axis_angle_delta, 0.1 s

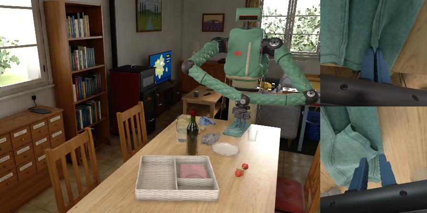R 640 115 61, 0 0 -100, 8 100 0, 20. L 426 59 17, 0 0 -100, -8 -100 0, 3. Base. Camera 2613 394 811, -86 -42 -30, -44 90 0

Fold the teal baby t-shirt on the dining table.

right position: 0.0 0.1 2.1
left position: 0.0 0.0 -0.1; gripper: 0.5
